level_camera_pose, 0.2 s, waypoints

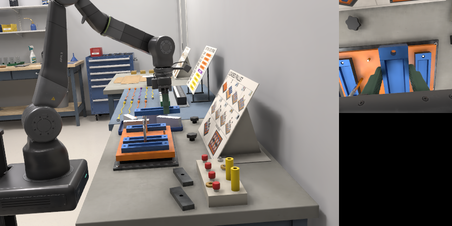R -29 287 1294, 1 100 0, 5 0 -100, 48. Base. Camera 454, -1 23 97, 100 6 0
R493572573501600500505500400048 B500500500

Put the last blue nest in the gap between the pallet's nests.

R486579584500600500505500400036
